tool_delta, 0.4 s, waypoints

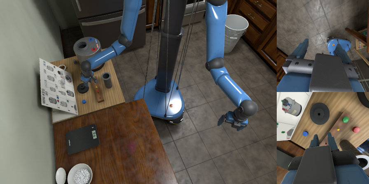R -418 1127 786, -21 97 7, 43 3 90, 33. L 488 978 373, 0 100 0, -95 0 30, 94. Base. Camera 1250, -2 85 53, 100 3 0

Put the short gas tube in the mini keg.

R499503497501500500500 L497497500500500500500 B500501500
